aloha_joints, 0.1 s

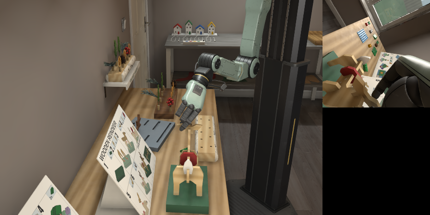R joints -18 5 108 2 -64 -42, 620 175 251, 41 -25 -88, 63 78 7, 9, tips 19 35 148, 21 74 150, 8 54 78, -13 51 70. Torso joints 822. Base. Camera 1293 1110 834, -48 -78 -41, -85 53 -2
[-0.317, 0.090, 1.884, 0.040, -1.124, -0.726, 0.08, 0.019, 0.035, 0.148, 0.021, 0.074, 0.150, 0.008, 0.054, 0.078, -0.013, 0.051, 0.070, 0.822, 0.000, 0.000, 0.000]

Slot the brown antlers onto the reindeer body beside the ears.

[-0.317, 0.090, 1.884, 0.039, -1.124, -0.726, 0.10, 0.019, 0.035, 0.148, 0.020, 0.077, 0.151, 0.008, 0.052, 0.085, -0.013, 0.050, 0.076, 0.822, 0.000, 0.000, 0.000]
